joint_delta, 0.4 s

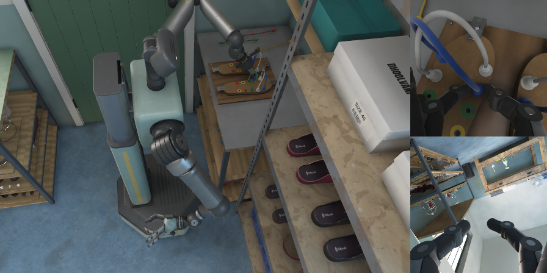R joints 37 29 -137 69 -69 41 -126, -78 -311 483, -99 9 -7, -11 -95 30, 22, tips 0 -21 145, 23 103 129, 0 19 147, -23 103 129. L joints 126 50 -130 123 -70 -22 -100, 565 328 830, 52 24 -82, 25 -96 -12, 6, tips 0 12 143, 23 -91 139, 0 -11 146, -23 -83 143. Torso joints 550. Base. Camera 48 -843 2089, 13 52 -84, 98 -18 4

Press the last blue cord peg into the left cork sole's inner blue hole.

R499500500499500500500500t500500500i500500500m500500500r500500500 L501503500501501500499516t500508502i500488490m500493501r500480486 B500500500
